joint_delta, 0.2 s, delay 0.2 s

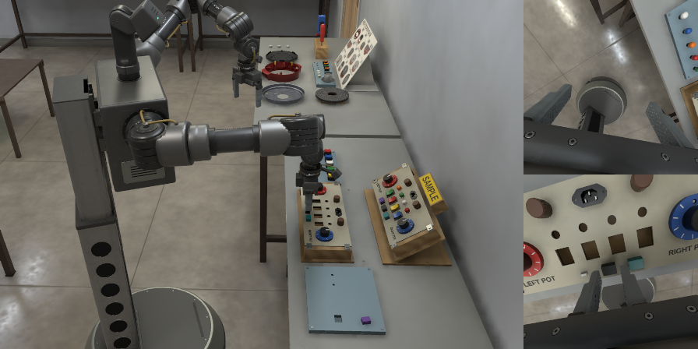R joints 96 20 -115 90 -67 6 -1, 555 -181 83, 0 0 -100, -33 -94 0, 29. L joints 130 36 -127 115 -66 24 12, 481 283 268, 0 0 -100, 47 -88 0, 110. Torso joints 744. Camera 1 -1415 1069, 25 80 -54, 95 -30 0

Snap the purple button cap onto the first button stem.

R509592507528482493555503 L500500500501500500501500
